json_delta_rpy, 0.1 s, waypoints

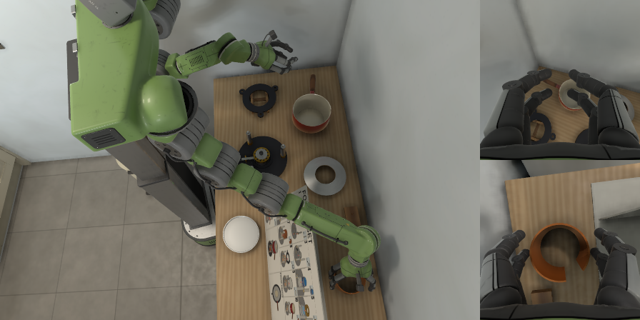R 451 -615 827, -12 -39 -91, -96 29 0, 109, tips 18 -63 147, 18 62 148, -18 61 148, -18 -62 148. L 456 130 1119, 81 7 -58, 9 -100 0, 26, tips 18 21 147, 18 -21 147, -18 -21 146, -18 21 146. Base. Camera 207 -603 2040, -1 40 -91, 96 -24 -11

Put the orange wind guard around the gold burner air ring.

{"right": {"position": {"x": 0.2, "y": -0.2, "z": -2.0}, "rotation": {"roll": -0.1, "pitch": 0.1, "yaw": 0.6}, "grip": 0.78, "thumb": {"thumb_x": 0.0, "thumb_y": 7.0, "thumb_z": 1.0}, "index": {"index_x": 0.0, "index_y": -11.0, "index_z": 1.0}, "middle": {"middle_x": 0.0, "middle_y": -11.0, "middle_z": 1.0}, "ring": {"ring_x": 0.0, "ring_y": 11.0, "ring_z": 1.0}}, "left": {"position": {"x": -0.6, "y": 0.2, "z": -0.1}, "rotation": {"roll": 0.1, "pitch": -0.1, "yaw": -0.4}, "grip": 0.21, "index": {"index_x": 0.0, "index_y": -0.7, "index_z": 0.1}, "middle": {"middle_x": 0.0, "middle_y": 0.1, "middle_z": 0.1}, "ring": {"ring_x": 0.0, "ring_y": -0.1, "ring_z": 0.1}}, "base": {"forward": 0.1, "left": 0.2, "turn_left": 0.0}}
